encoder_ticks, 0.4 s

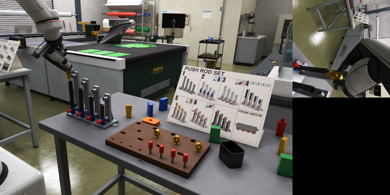R joints -29 7 117 -107 -17 50, 606 336 231, 64 -5 -77, 5 100 -2, 9, tips 21 44 177, 22 84 178, 10 64 89, -15 61 79, -31 60 72. Torso joints 575. Base. Camera -53 -539 462, 79 51 -33, 55 -83 2
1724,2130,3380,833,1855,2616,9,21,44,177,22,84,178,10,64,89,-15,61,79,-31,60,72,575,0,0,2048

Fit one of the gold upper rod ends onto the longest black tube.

1723,2195,3323,898,1832,2548,0,22,57,173,24,71,174,9,64,89,-15,61,79,-30,59,72,575,0,0,2048
